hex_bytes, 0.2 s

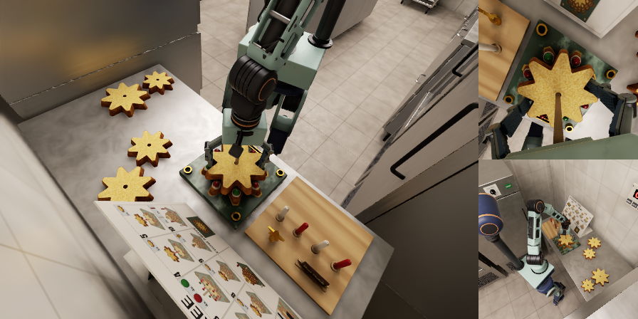R 51 532 345, -1 100 0, -100 -1 -4, 131. Base. Camera 608, 9 82 56, 99 -11 0

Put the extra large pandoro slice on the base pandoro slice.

8037FF83180080080012A800800800
